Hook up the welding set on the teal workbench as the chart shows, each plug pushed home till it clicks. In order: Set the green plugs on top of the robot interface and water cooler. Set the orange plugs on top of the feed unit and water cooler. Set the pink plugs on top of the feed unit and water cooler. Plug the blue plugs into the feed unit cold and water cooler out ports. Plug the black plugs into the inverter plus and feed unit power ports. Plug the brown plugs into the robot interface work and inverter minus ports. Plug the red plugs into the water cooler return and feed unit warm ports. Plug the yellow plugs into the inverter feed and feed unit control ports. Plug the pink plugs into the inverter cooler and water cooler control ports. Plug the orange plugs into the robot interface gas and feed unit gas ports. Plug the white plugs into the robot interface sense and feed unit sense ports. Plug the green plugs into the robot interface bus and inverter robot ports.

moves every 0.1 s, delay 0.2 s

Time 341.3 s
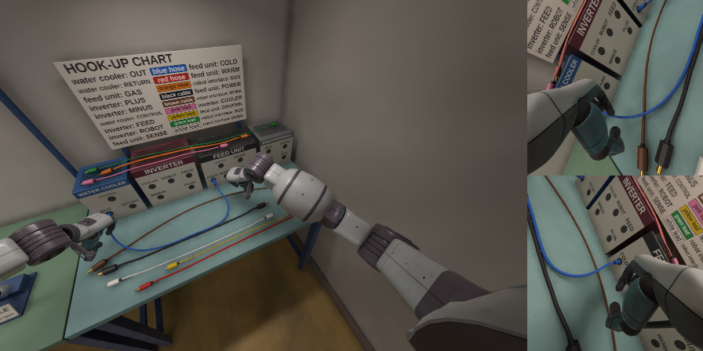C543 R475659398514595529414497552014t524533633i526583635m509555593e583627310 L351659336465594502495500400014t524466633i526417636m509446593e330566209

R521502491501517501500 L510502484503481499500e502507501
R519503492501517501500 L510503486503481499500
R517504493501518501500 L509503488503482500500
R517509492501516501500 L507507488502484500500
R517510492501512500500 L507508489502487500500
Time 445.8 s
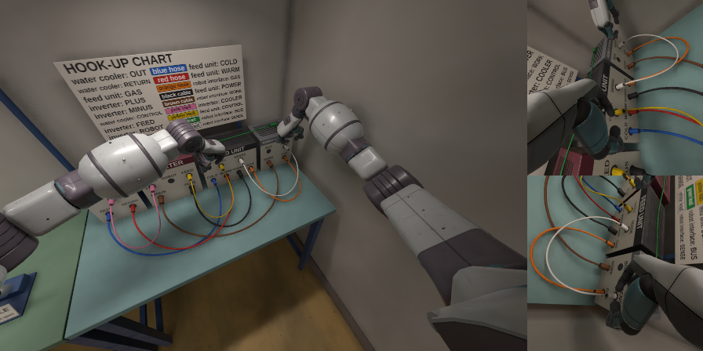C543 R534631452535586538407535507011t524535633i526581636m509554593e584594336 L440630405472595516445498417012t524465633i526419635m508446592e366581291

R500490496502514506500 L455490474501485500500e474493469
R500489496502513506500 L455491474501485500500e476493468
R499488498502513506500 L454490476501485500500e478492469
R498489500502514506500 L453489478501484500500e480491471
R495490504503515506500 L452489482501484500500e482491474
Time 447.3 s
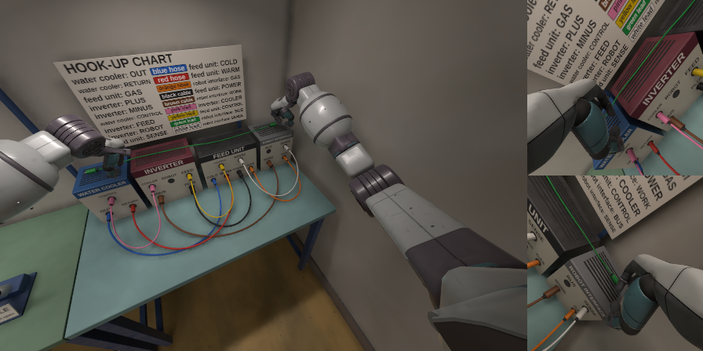C543 R523613465527594522435501576011t524535633i526581636m509554593e575595338 L360613383469595498525507403012t524465633i526419635m508446592e338569252

R484495529503513505500 L449496512502486500500e503498508
R486501527502511504500 L453499513501489500500
R488502525502507503500 L460499514501493501500
R491507520502503501500 L470502513501497501500
R494507516 L480503512501499501500
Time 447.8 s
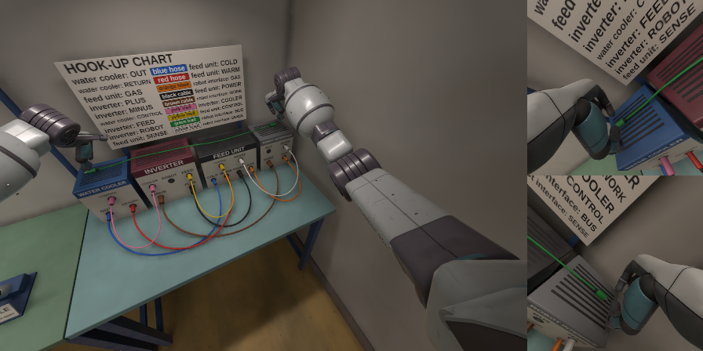C543 R516611478524595519453494588011t524535633i526581636m509554593e559586345 L334611388471595493546508412012t524465633i526419635m508446592e338567255

R496504511 L489501509
hold
hold
hold
hold
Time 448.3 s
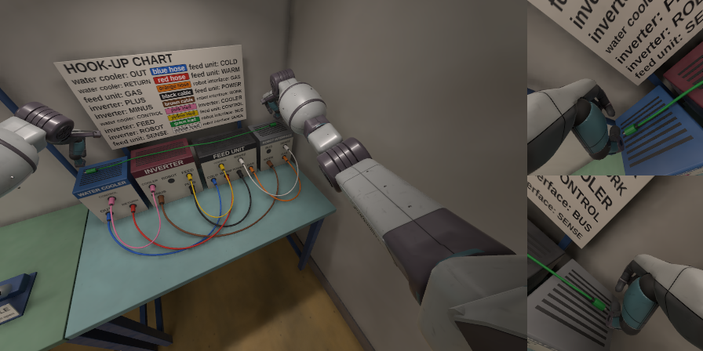C543 R513614486523595520456492589011t524535633i526581636m509554593e551580347 L324611393471595493549509413012t524465633i526419635m508446592e340567259

hold
hold
R500501500
R501501500
hold
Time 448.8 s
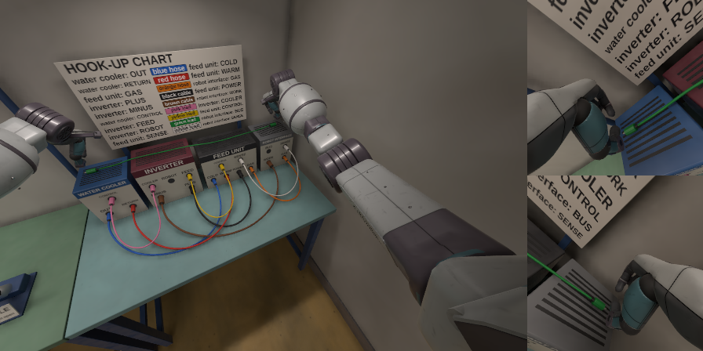C543 R513614486523595520456492589011t524535633i526581636m509554593e551580347 L324611393470595493549509413012t524465633i526419635m508446592e340568259

hold
hold
Re496503500
Re490506498
R499500500e486508497
Re484507497
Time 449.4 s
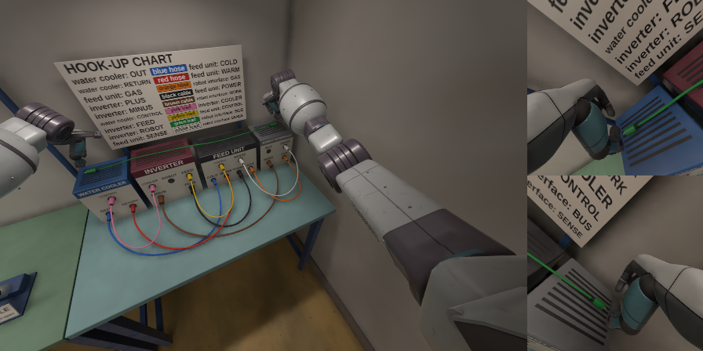C543 R513614486523595520455492589011t524535633i526581636m509554593e551581347 L324611393470595493549509413012t524465633i526419635m508446592e340568259

Re484506497
Re484505497
Re486504497
R500501500
hold
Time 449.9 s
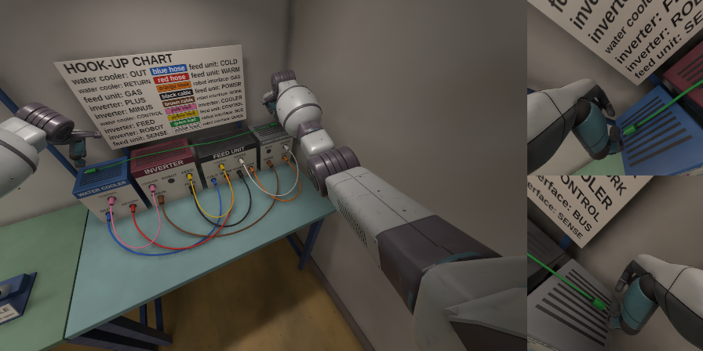C543 R513614486523595520455492589011t524535633i526581636m509554593e543584346 L324611393470595493549509413012t524465633i526419635m508446592e340567259

hold
hold
hold
R495508496500499500500 L503508500500504500500
R492517494500498500500 L505517501500507500500
R492525494500498500500 L504525500500507500500
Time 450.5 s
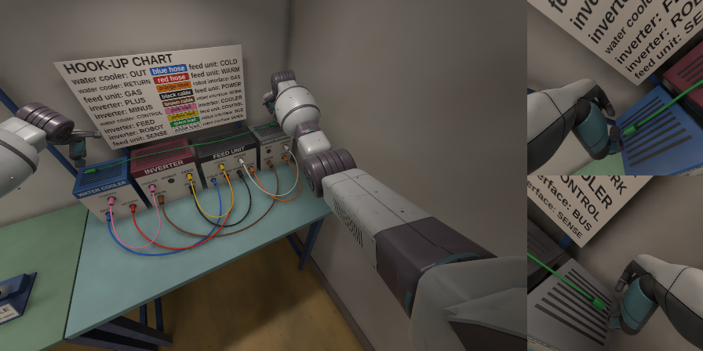C543 R513614486523595520455492589011t524535633i526581636m509554593e541585345 L324611393470595493549509413012t524465633i526419635m508446592e340567259

R495523497500498500500 L503525501500506500500
R497521499 L502521500e500503497
R499517500 L501517500
R500510500 L499510500
R501507499t500501500i500498499 L500508499t500499500i500502500
